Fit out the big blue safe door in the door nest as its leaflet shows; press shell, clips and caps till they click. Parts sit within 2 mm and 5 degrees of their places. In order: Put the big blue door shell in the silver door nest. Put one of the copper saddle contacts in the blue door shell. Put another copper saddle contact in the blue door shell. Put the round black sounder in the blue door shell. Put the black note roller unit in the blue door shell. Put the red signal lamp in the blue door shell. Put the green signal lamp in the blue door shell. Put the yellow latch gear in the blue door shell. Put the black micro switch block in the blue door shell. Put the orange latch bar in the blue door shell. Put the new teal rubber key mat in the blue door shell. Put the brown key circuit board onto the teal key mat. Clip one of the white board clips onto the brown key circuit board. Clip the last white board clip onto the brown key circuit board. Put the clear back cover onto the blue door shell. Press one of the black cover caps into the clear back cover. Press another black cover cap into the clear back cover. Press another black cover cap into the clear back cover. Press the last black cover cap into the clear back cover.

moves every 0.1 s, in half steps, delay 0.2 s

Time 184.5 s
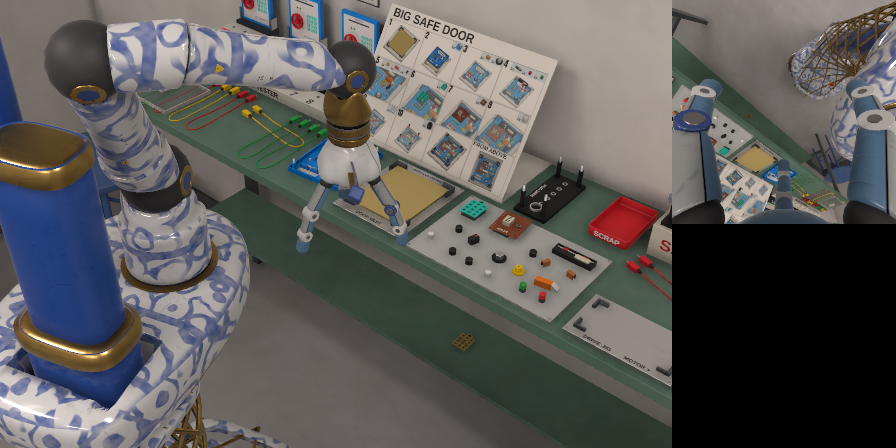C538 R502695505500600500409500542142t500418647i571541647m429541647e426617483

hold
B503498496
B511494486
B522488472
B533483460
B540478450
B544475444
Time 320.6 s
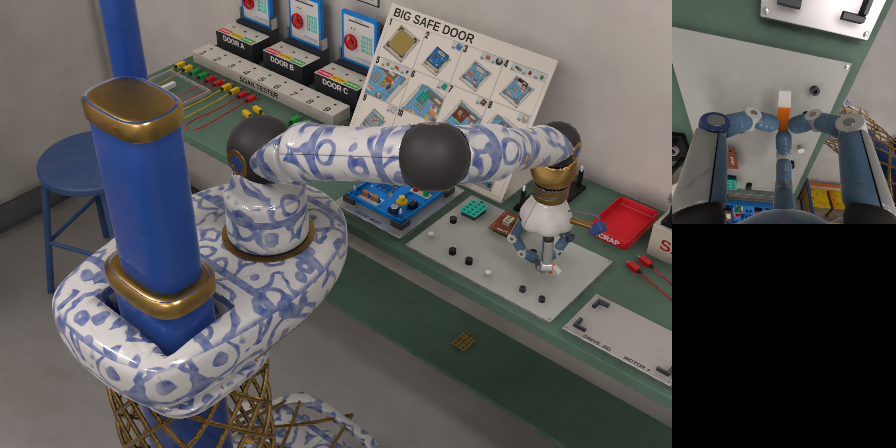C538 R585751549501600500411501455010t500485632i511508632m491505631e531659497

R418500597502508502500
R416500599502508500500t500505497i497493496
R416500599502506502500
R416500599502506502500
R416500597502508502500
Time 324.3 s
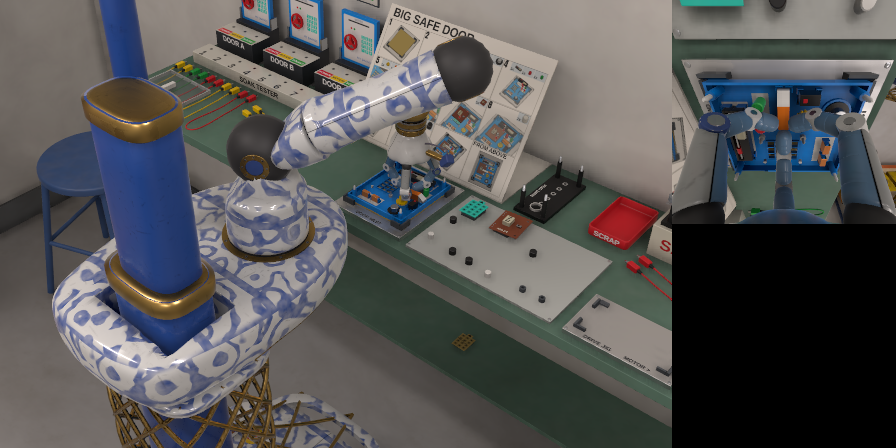C538 R533757611500600500404501471010t500485632i512507632m491505630e545652543

Ri501501500m499501499
R500494500t500497500i502501500m498501499
R500486500t500498500i502501500m496503501
R500470500t500499500i502501500m496503502
R500458500m496502502
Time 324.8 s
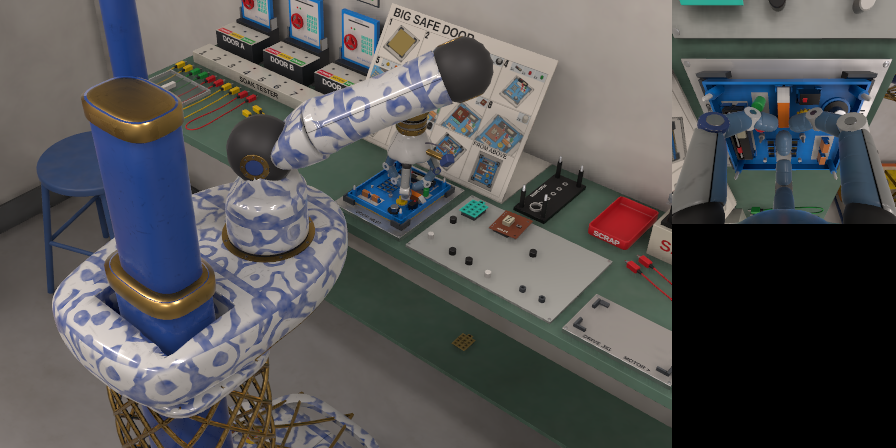C538 R533756611500600500404500471013t500483632i513508632m490505630e545652542

R500452500
R500452500m498501501
R500470500
hold
hold
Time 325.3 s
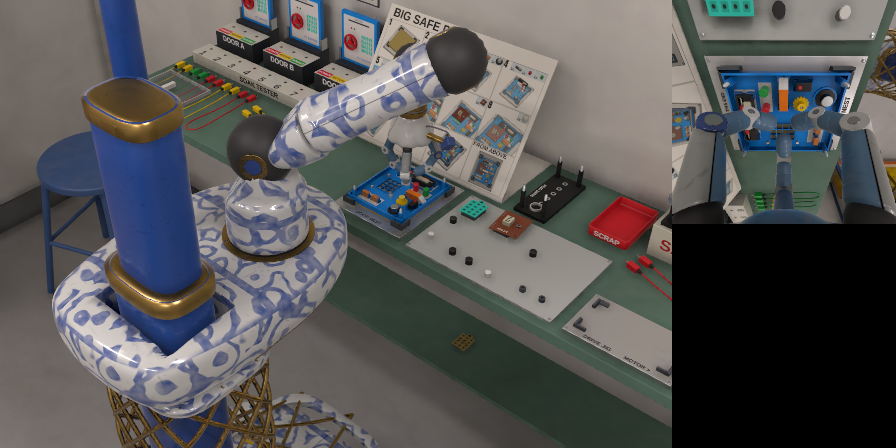C538 R533746611500600500404500471018t500482632i515509633m486508632e541647539

R500500500
hold
Rt500493506i507504506m493504506
Rt500474514i524514515m476514515
Rt500454516i540523516m460523516
Rt500447508i547527508m453527508
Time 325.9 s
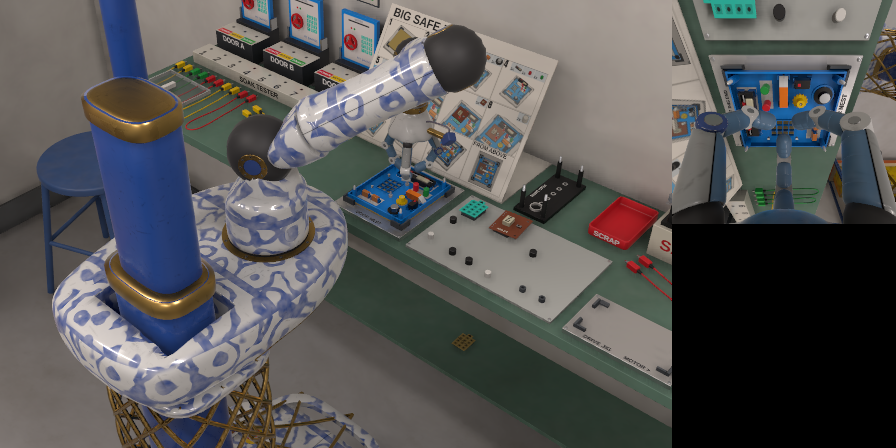C538 R533745611500600500404500471026t500479636i518510636m482510636e541646539

Rt500464501i535520500m466520500
Rt500478497i520512497m480512497
Rt500491498
hold
hold
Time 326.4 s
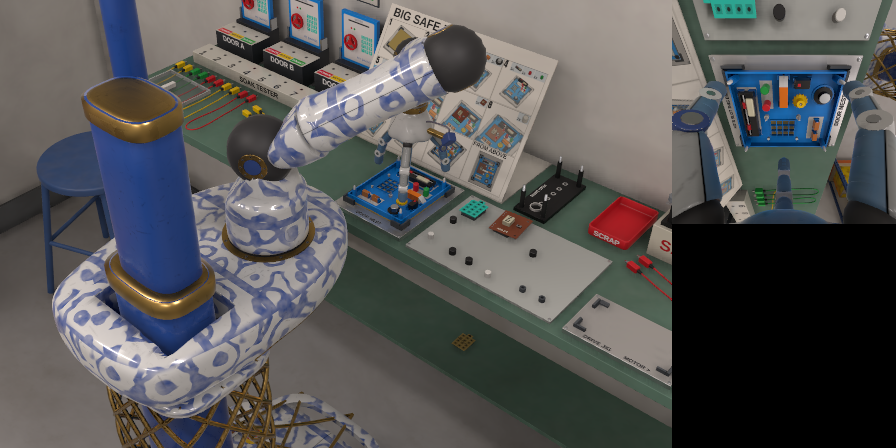C538 R533745611500600500404500471142t500419647i570541647m430541647e541646539

hold
R510500497t500509500i496497500m504498500
R525500491500502500500t500513500i491495500m509495500
R544502483500508500500t500512500i491494500m510494500
R561504479500516500500t500508499i491495499m509495499
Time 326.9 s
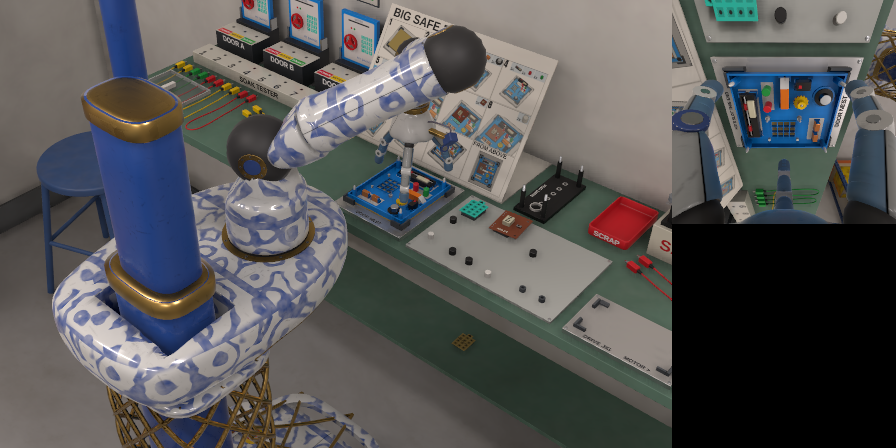C538 R535745611500600500404500471141t500423647i568540647m431540647e541646539

R569504476500526500500t500506500i491495499m509495499
R571504474500534500500t500505500i491495500m509495500
R569504474500536498500t500505500i490494500m510494500
R569506476498536498500t500506500i490494500m510494500
R565516477498536498500t500507500i490494500m510494500
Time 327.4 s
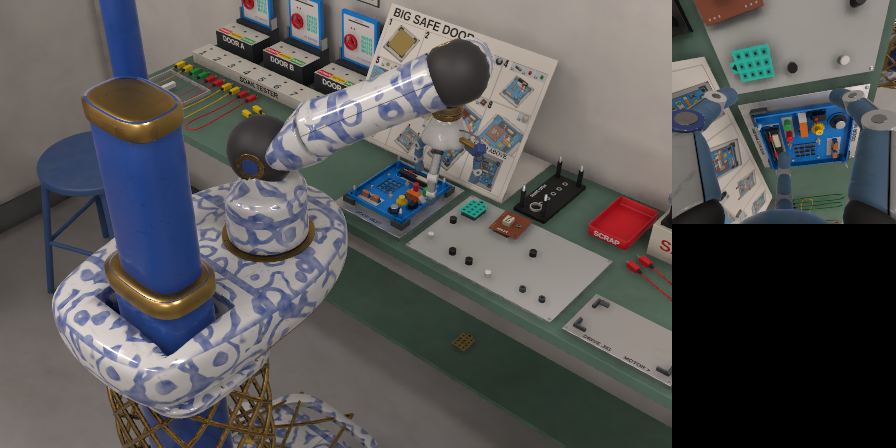C538 R551746605499600500400499491110t500436647i554531647m446531647e542649533

R559524479500534498500t500507500i490494500m510494500
R538528484500528498500t500508500i490494500m510494500
R517524494500520500500t500508500i490494500m510494500
R504514500t500508500i496497500m504497500
Rt500509500i495497500m504497500
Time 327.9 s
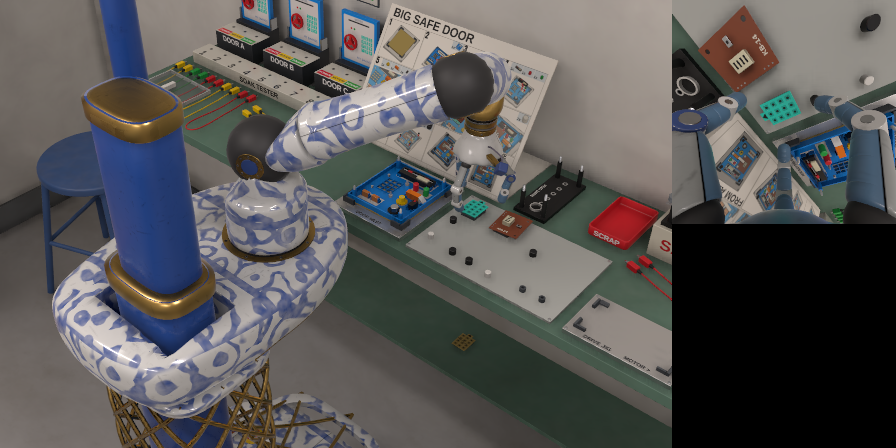C538 R564751600499600500402499520080t500447647i539523647m461523647e543652530

R498500498500500498500t500512500m503498500
Rt500502500i495497499m505497499
R500500500t500505499i490495498m510495498
Rt500503500i499500500m501500500
R500498502t500505500i498499500m502499500
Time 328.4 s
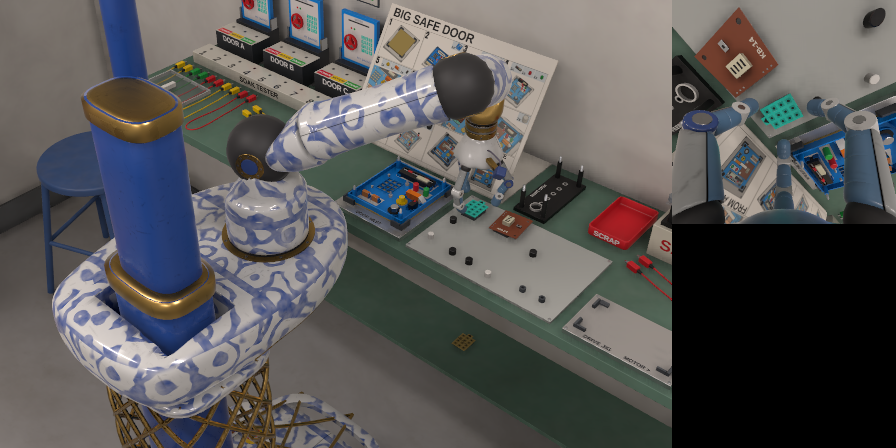C538 R564752599500600500403500523061t500458647i532518646m468518646e543653531

R500494500i504502501m496502501
R500494500t500501500
R500494500
R500494500
R500494500
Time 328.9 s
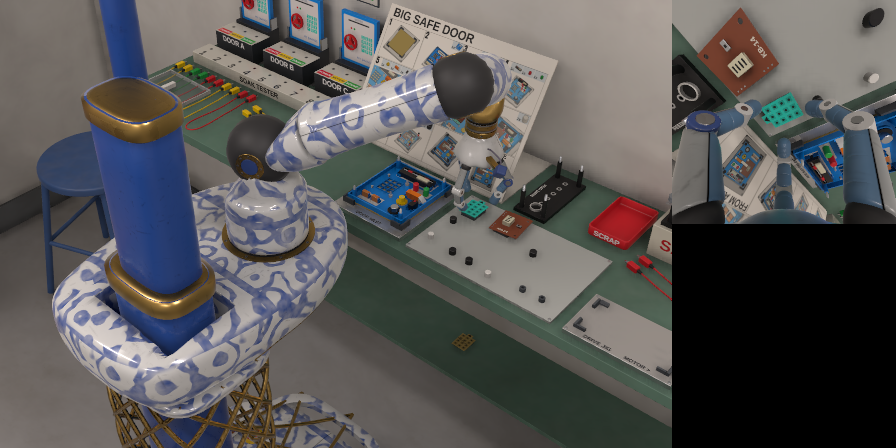C538 R565752600500600500403500523057t500463647i531518647m469518646e543653531

R500494500
hold
R500496500
R500494500
R500494500
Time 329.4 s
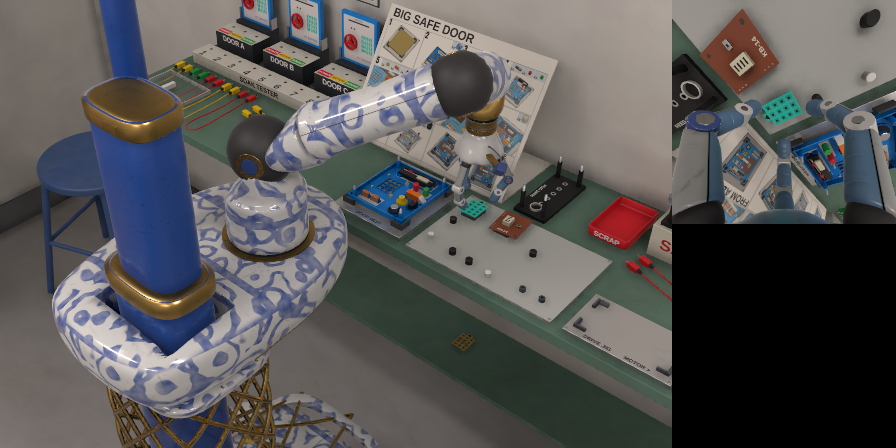C538 R565750600500600500403500523058t500463647i532518647m468518647e543652530

R500494500500502500500
R500494500500514500500
R500494500500530500500
R500494500500554500500
R500494500500574500500
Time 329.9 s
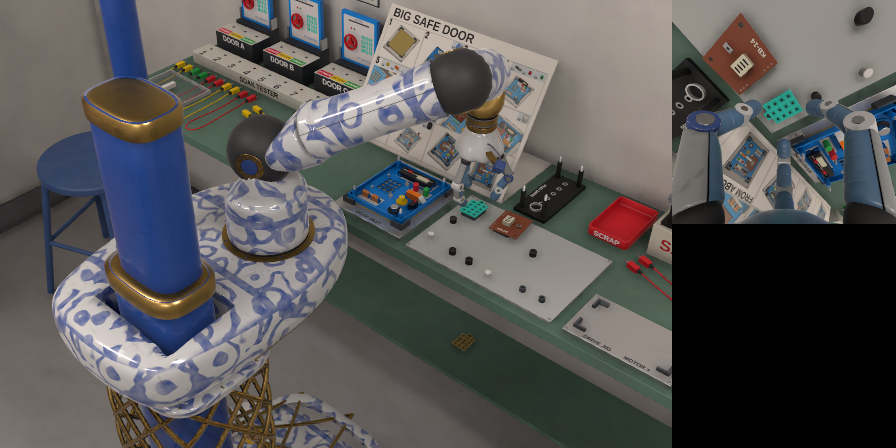C538 R565749600500600500404500529058t500463647i532518647m468518647e542651530

R500494500500584500500
R500494500500584500500
R500494498500584500500
R500494500502586500500
R498496500502586500500e484472520
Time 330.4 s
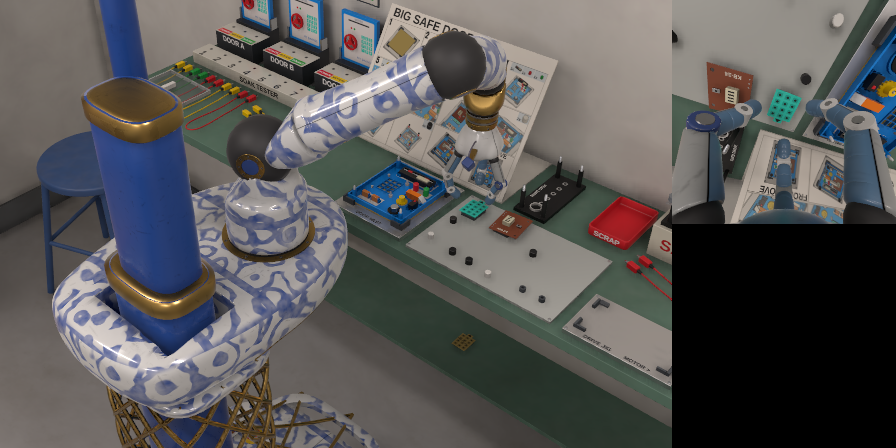C538 R565748600500600500444500583058t500463647i532518647m468518647e540646533

R500494500500584500500
R500498500500584500500
R500502500500586500500
R500504500500586500500
R498502500500584500500
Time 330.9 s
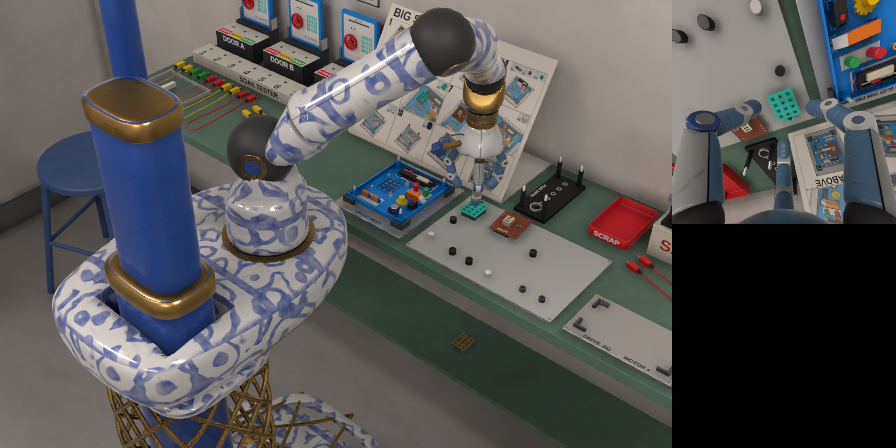C538 R564747600500600500517500598058t500463647i532518647m468518647e536639538

R498504500502584500500e495492509
R500504500502584500500e502500500
R500506498500586500500e504502500
R500504498500586500500e502502500
R500504500500586500500e502502502
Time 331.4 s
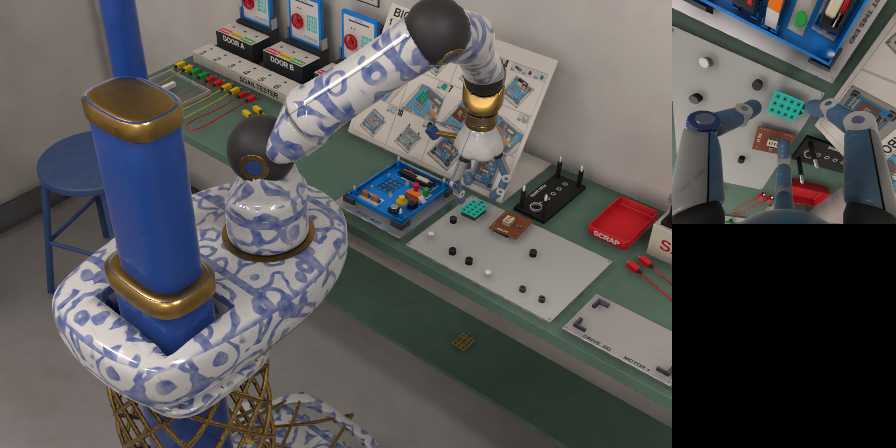C538 R564748600500600501581500559058t500463647i532518647m468518647e535637542

R500504500500584500500e504506496
R500506500500584500500
R500506500500586498500e502504500
R500504502500584498500e502504496
R498504500502584500500e502506496
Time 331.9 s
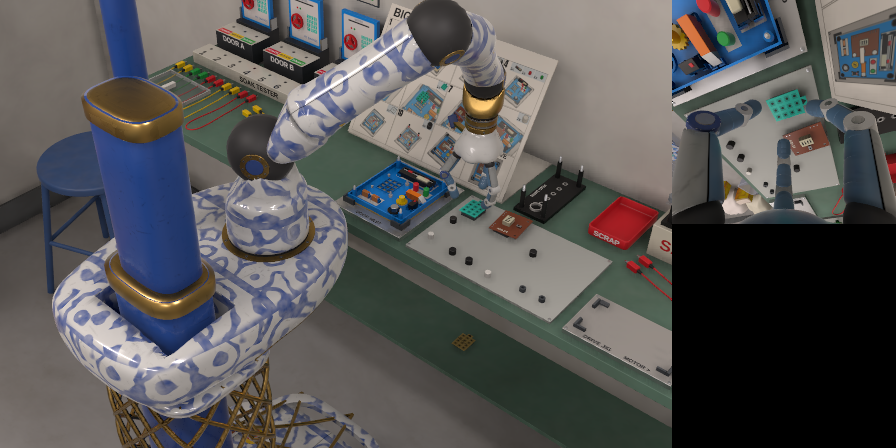C538 R564750600500600500598500478058t500463647i532518647m468518647e536637542

R500504500502584500500e500500500
R500504500500586500500e502502502
R500504500500586500500e504506496
R500504500500580500500
R500504500500558500500e500498504
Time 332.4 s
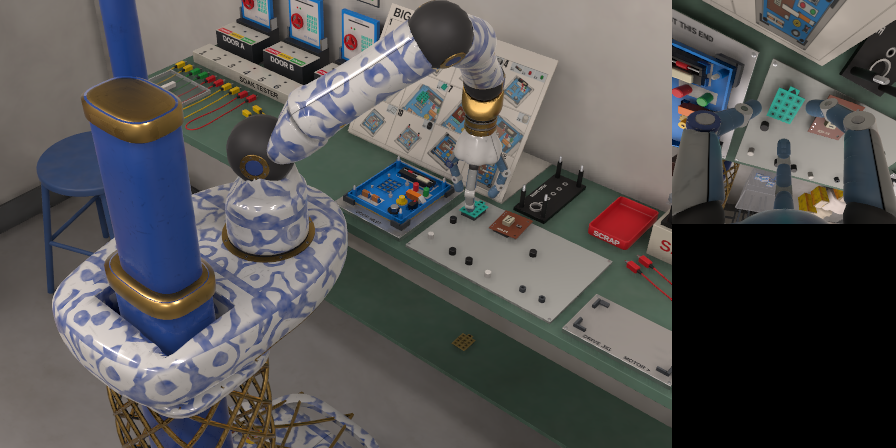C538 R564751600500600500561500421058t500463647i532518647m468518647e536638542

R500504500500530498500
R500506500500510498500
R500504500500502500500
R500504500
R500504500
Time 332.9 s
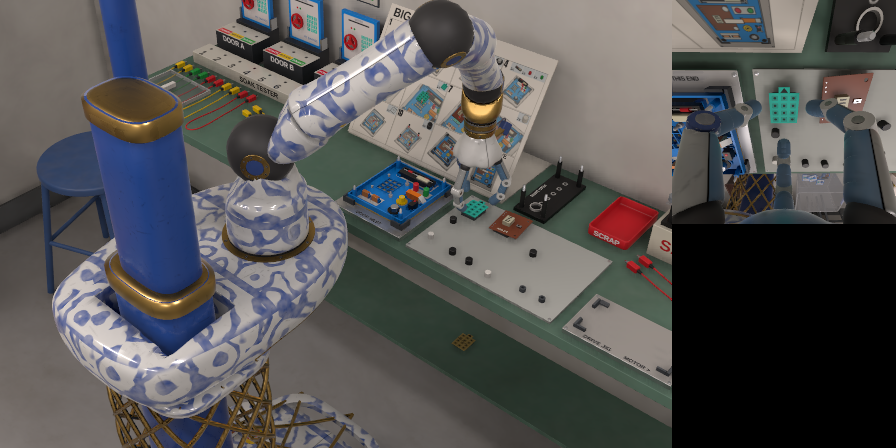C538 R564752600500600500529500404058t500463647i532518647m468518647e536638543

hold
hold
hold
R500506500i499500500m501500500
R500512500t500504499i495497499m505497499
R502514500t500502500i498499500m502499500
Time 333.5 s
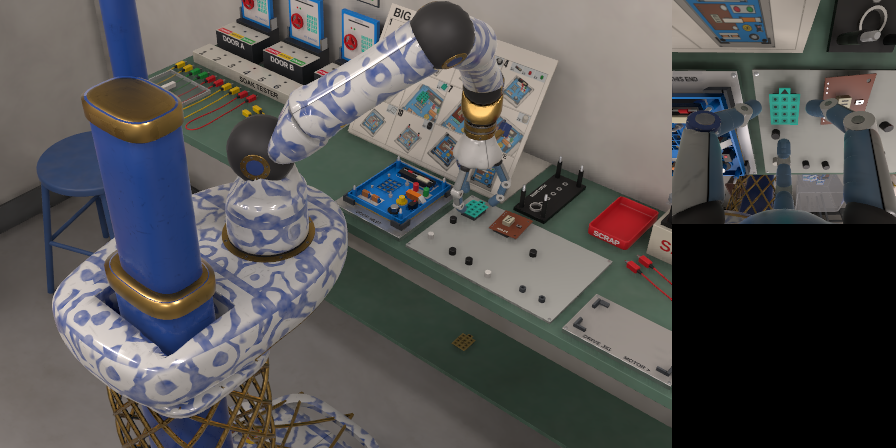C538 R564753600500600500529500404058t500463647i532518647m468518647e537639543

R502514500t500502500i498499500m502499500
R500514500t500505499i494497498m506497498
R500512500t500501500i499499500m501499500
Ri501501500m499500500
Ri503502501m497502501
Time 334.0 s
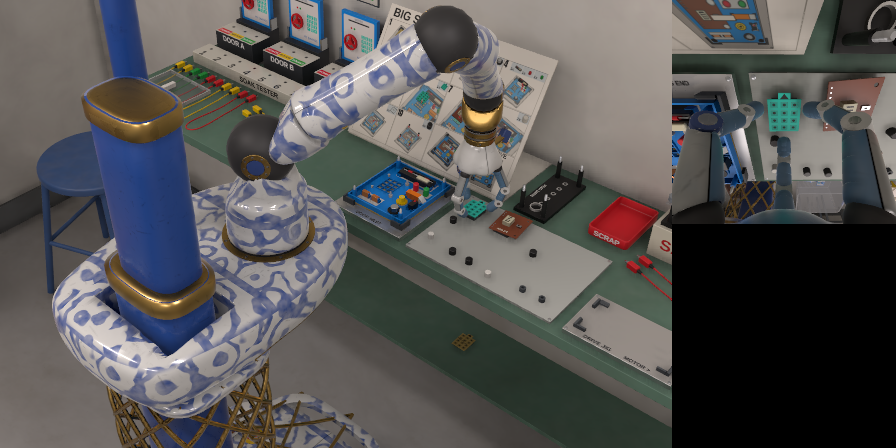C538 R564757600500600500529500404047t500467646i527516646m473516646e538641544

R500500500
hold
Rt500502500i498499500m502499500
Rt500504500i496498500m504498500
hold
Rt500504500i496498500m503498500
Rt500504500i497498500m503498500
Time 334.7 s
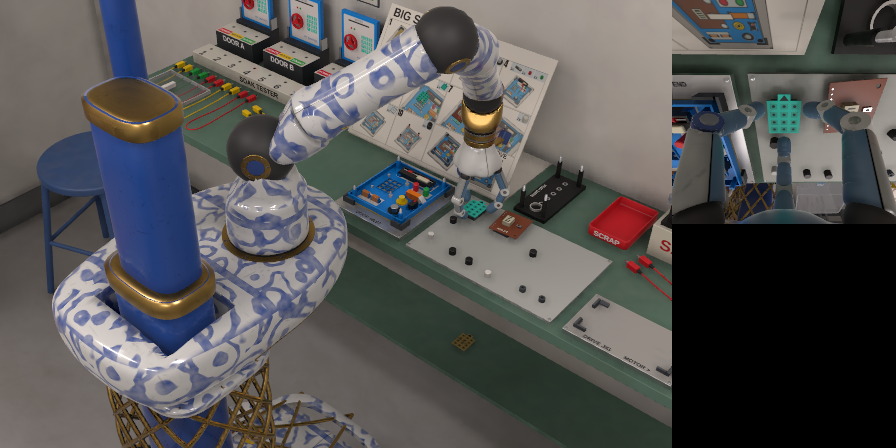C538 R564757600500600500529500404048t500468646i527516646m472516646e538642544

Rt500504500i497498500m503498500
Rt500499500i501500500m503498500
Rm503498500
Rm504498500
Rt500503499i496497499m502499499
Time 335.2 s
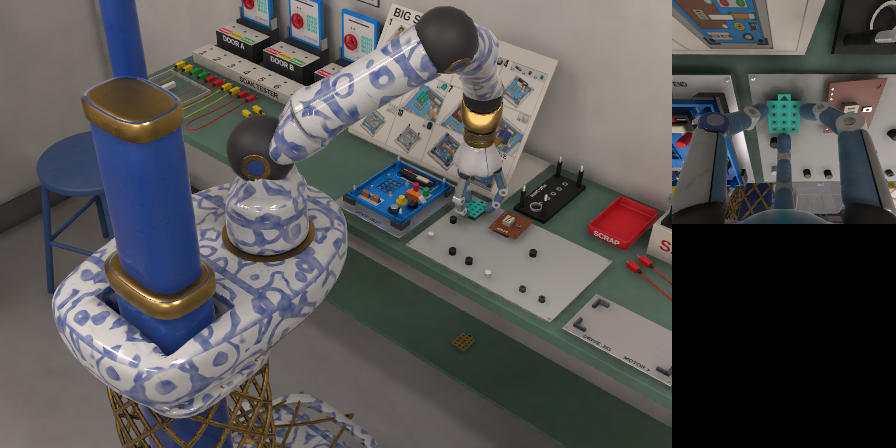C538 R564757600500600500529500404040t500471646i525515647m477513646e538642544

Rt500507498i492495497m505497497
Rm505497498
Ri494496498
R500494502t500503499i495497498
R500484502t500503500i493496498m504498499
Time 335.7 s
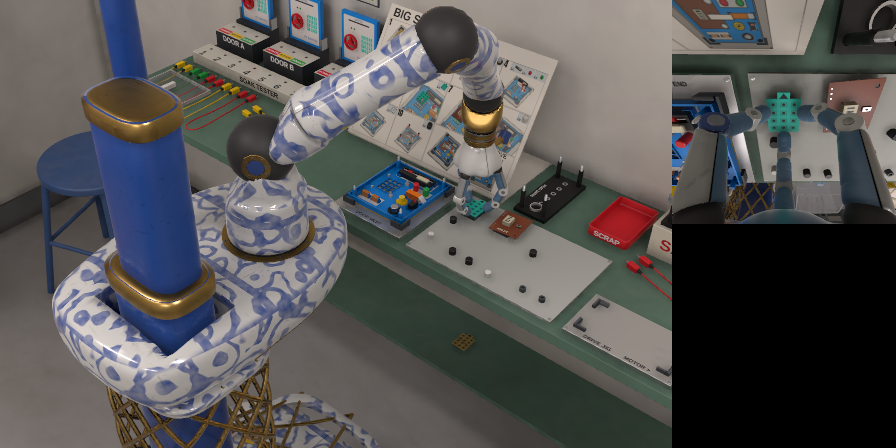C538 R564757600500600500529500404032t500475645i522513645m481511645e538641544

R498464502i494496498
R487448505
R455452521
R421466539
R398482551
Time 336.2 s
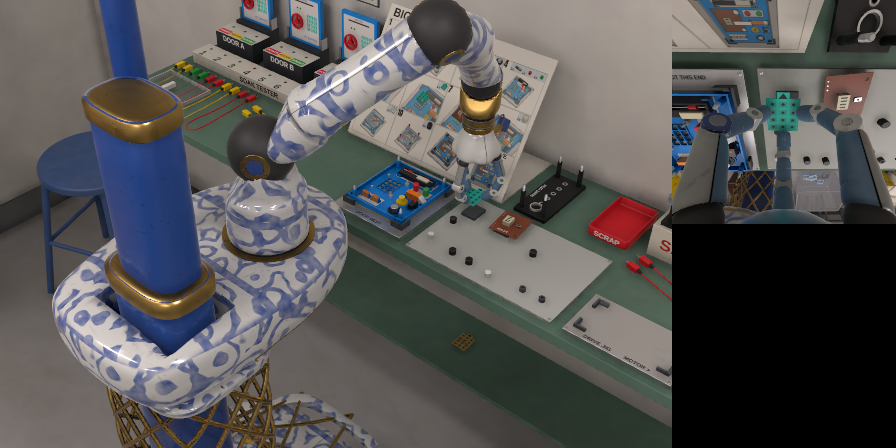C538 R563749601500600500529500404031t500475646i521512645m481510645e536638543

R389494554
R389500554
R393504552502500502500
R408514544
R434524533
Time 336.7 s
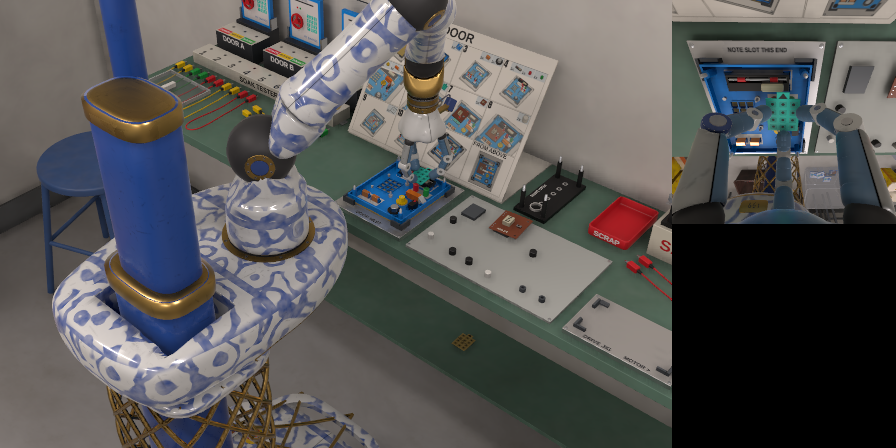C538 R536746614501600499530499404031t500475646i521512645m481510645e528629554

R464526518
R485524506e495504528
R496514500t500501499i499498499m498501500
Rt500500499i501499500m496502501
hold
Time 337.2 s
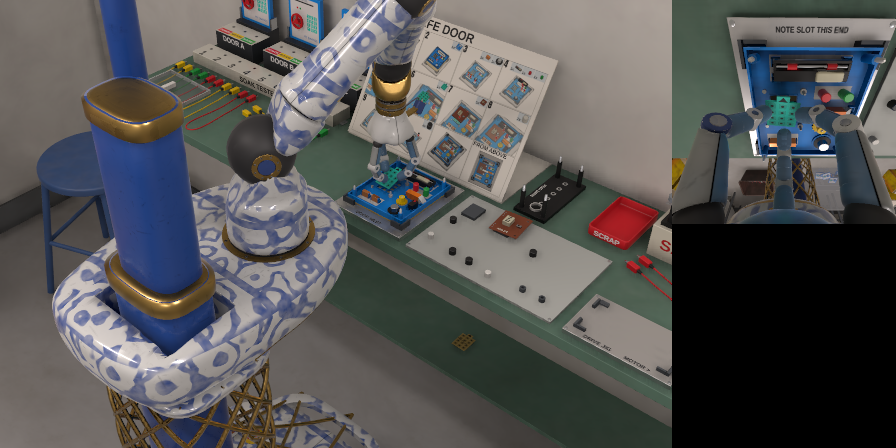C538 R524752620500600500529500404027t500475646i519512645m485509644e525629565

hold
hold
R502500498500492500500
R504500496500484500500
R504502496500486500500
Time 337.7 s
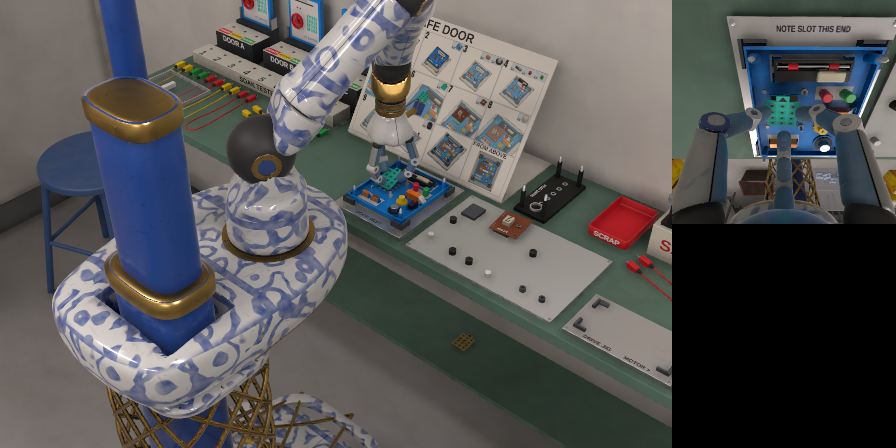C538 R524752620500600500530500405030t500475645i520512645m481511645e525629565

R500504498
R500508500
R500510500
R500512500
R500510500
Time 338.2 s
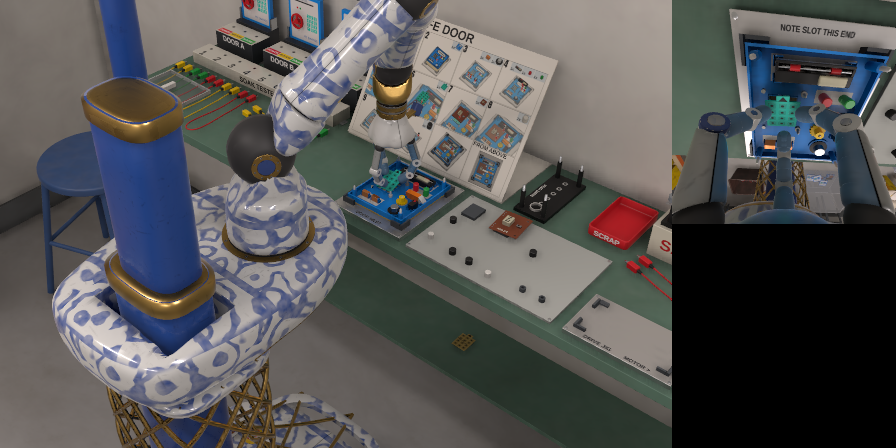C538 R524753619500600500537500407030t500475645i520512645m481511645e526630565

R500506500
hold
R500500500t500502500i499498499m501499500
hold
hold
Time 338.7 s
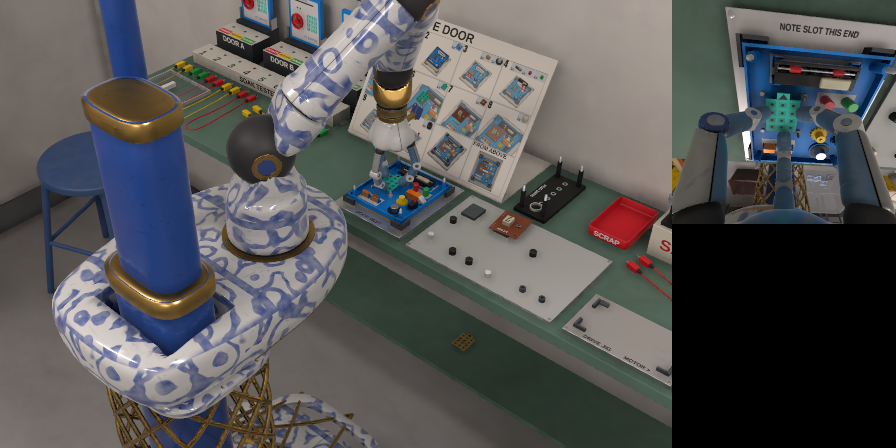C538 R524755619500600500537500407031t500475645i520513645m481511645e527631566

Ri499498500
hold
hold
Ri498498499
R498500500500502498500m501500500
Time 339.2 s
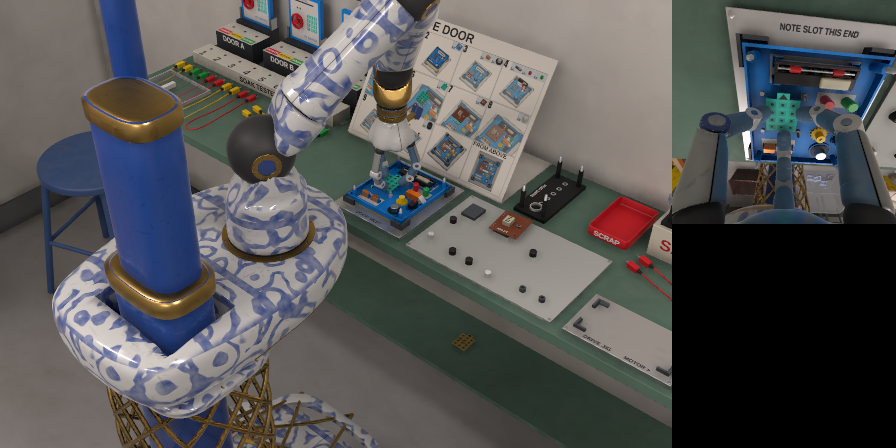C538 R524755619500600500537500407030t500475646i520512645m482510645e527631566

Rt500503499
R498502500i498497499
R500506500
R500510500
R500510500
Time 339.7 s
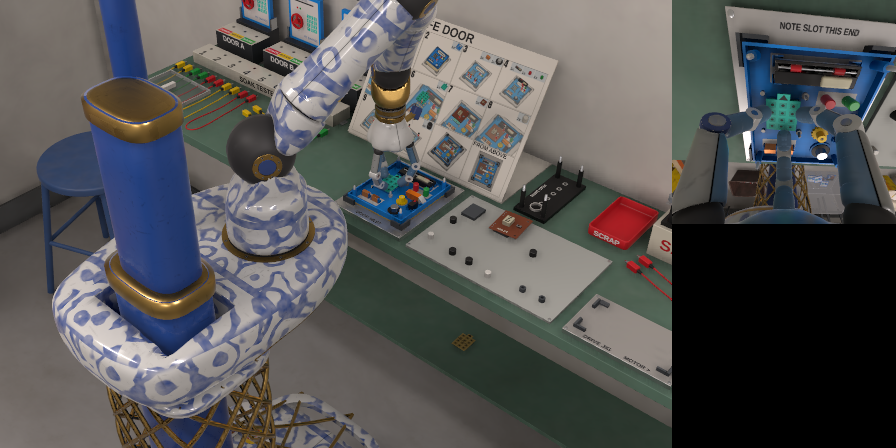C538 R524755619501600500536500407029t500475646i519513645m483510644e526631566

R500498500t500503499i496496498m501499499
Rt500504499m501498500
R500500498
Rm501499500
hold
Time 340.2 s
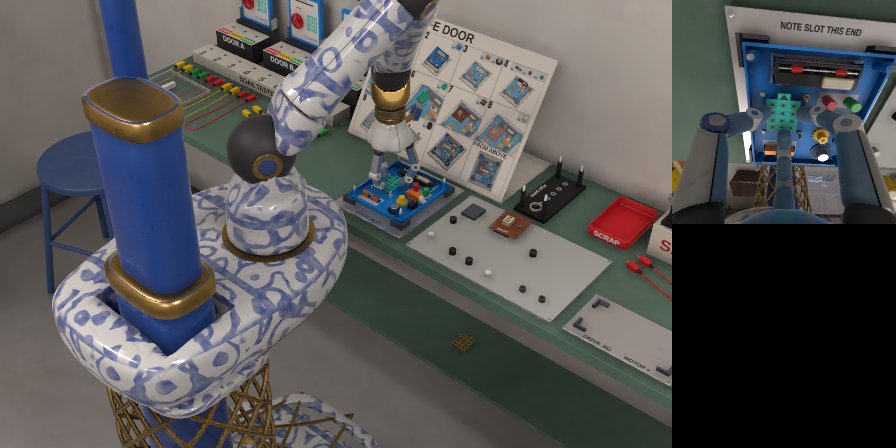C538 R524756619501600500536500407028t500476645i519513645m484509644e526631567

hold
hold
R500500500500500502500t500501500i499497499m497502501
Rt500495500i505501500m491505502
Rt500491501i509503501m487508503
R500498500t500491501i510504501m487507502
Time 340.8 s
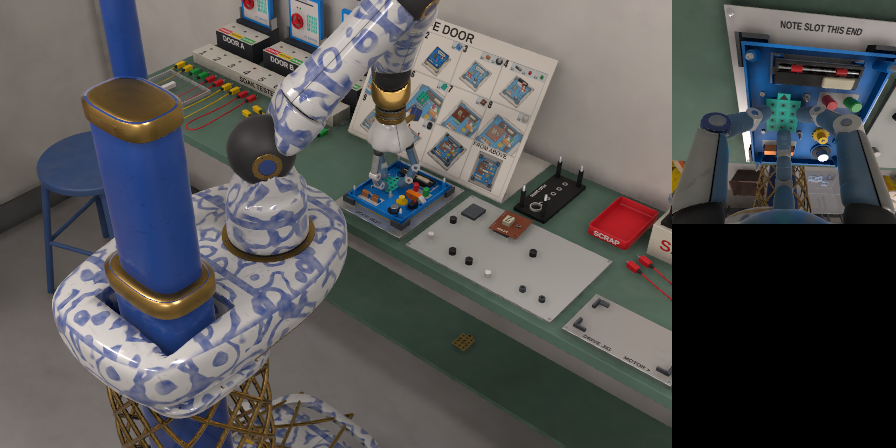C538 R524756619500600500536500407029t500475646i520513645m484509644e527631567

Rm492505501
hold
R500496500
R500492500
R500486500
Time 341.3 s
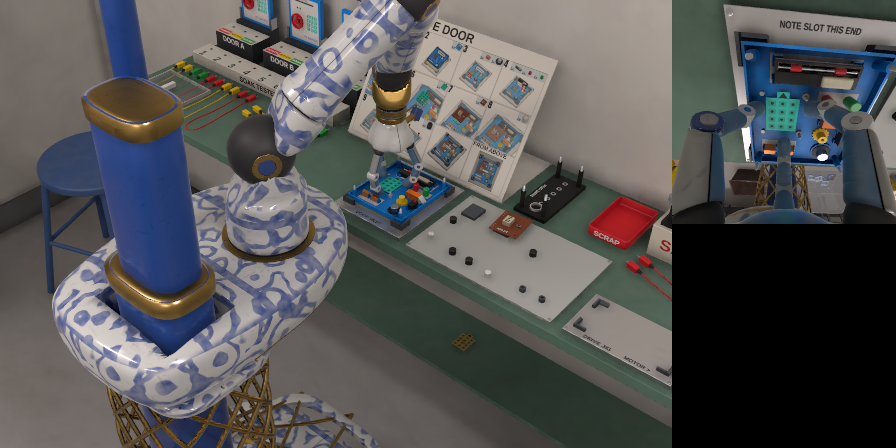C538 R524755619500600500536500407052t500466647i529517646m470517646e527631566

R500474500
R500464500
R500460500
R500462500
R500476500
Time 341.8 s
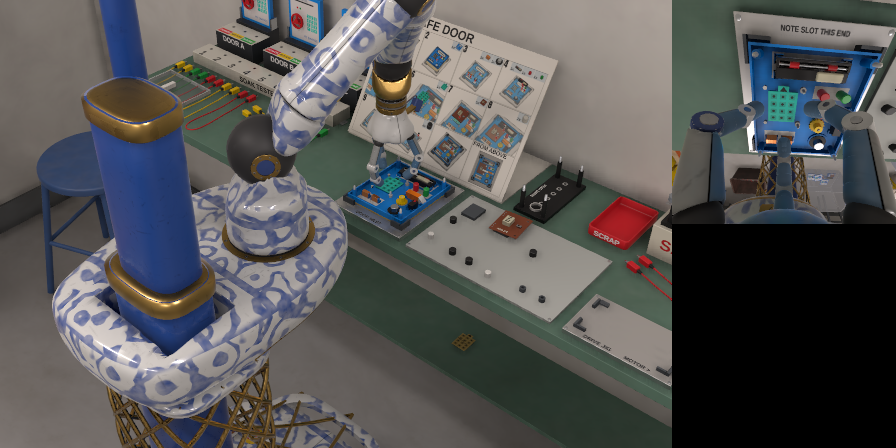C538 R524749619500600500536500407052t500466647i530517646m470517646e525628563

R500490500
hold
hold
hold
Rt500493502i506504502m494503502
Rt500478504i519511504m481511504
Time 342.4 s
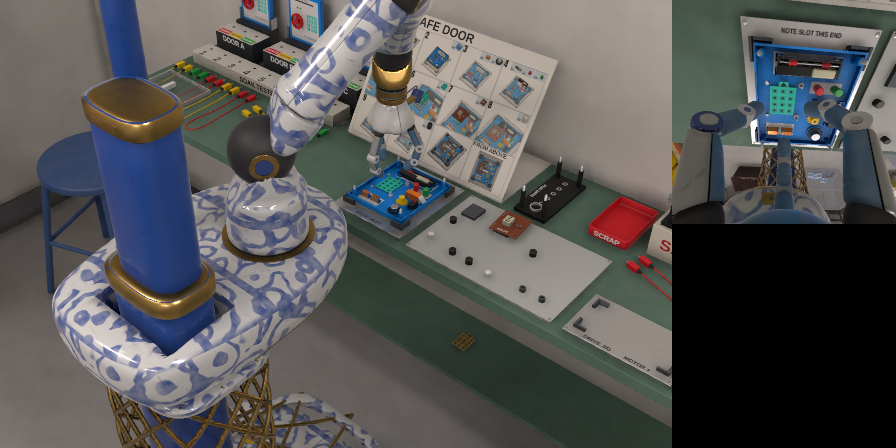C538 R524745619500600500536500407052t500466647i530517646m470517646e523626561

Rt500465503i533519503m468519503
Rt500461498i535520498m465520498
Rt500473496
Rt500485496
Rt500494498
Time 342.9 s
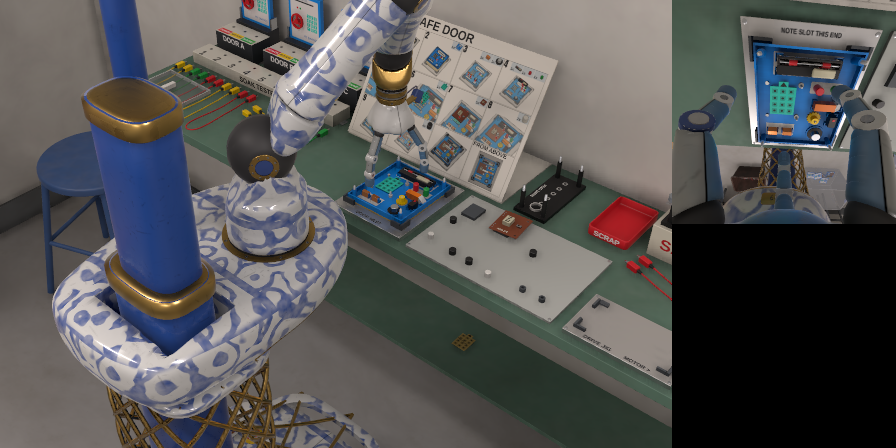C538 R524745619500600500536500407130t500427649i563536649m437537649e523626561

hold
Rt500499500i501501500
Rt500501500
R504500498t500508500i496497500m504498500
R513500493t500513500i490494500m508495500
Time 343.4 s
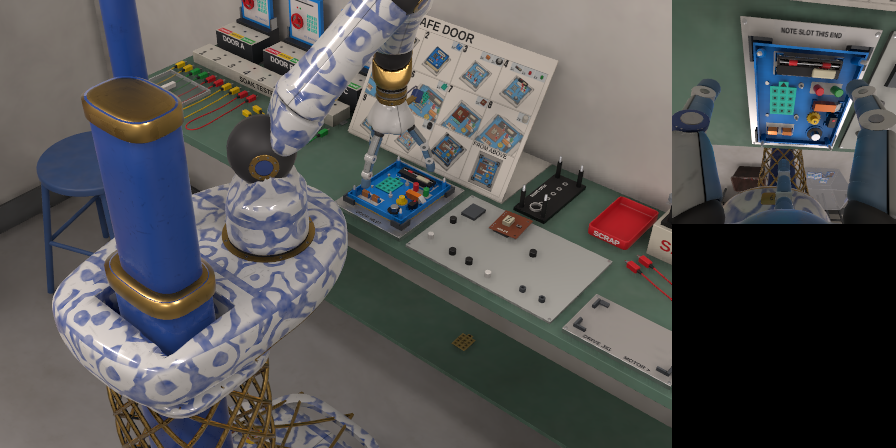C538 R524745619500600500536500407142t500417646i571541646m430541647e523626561

R528500485500496500500t500512500i490494500m510494500
R547502473500480500500t500509500i490495500m509495500
R569502464500462500500t500506500i490495500m509495500
R586502454500444500500t500505500i490494500m509495500
R597504449500432498500t500505500i490494500m509495500
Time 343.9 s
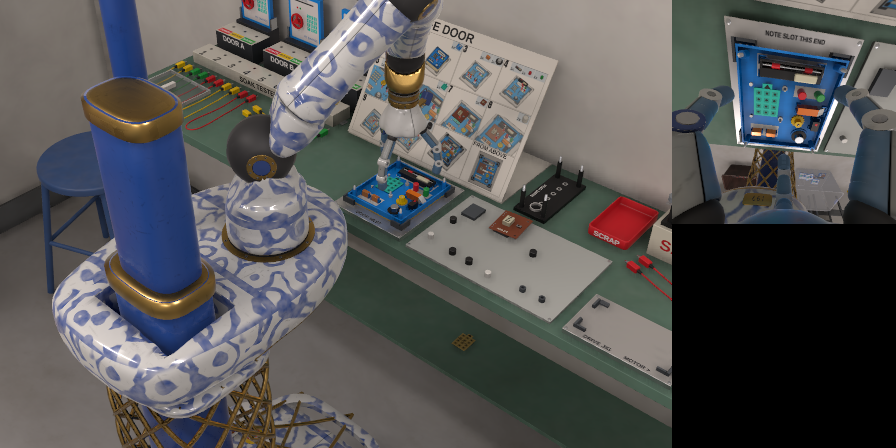C538 R531745615500600500545500411120t500432647i559534647m441534647e525627557

R601504445500428498500t500506500i490494500m509495500
R603504445498428500500t500507500i490494500m509495500
R603504445498428500500t500508500i490494500m509494500
R601506447498426498500t500508500i490494496m510494499
R601508447500426498500t500508500i490494492m510494495
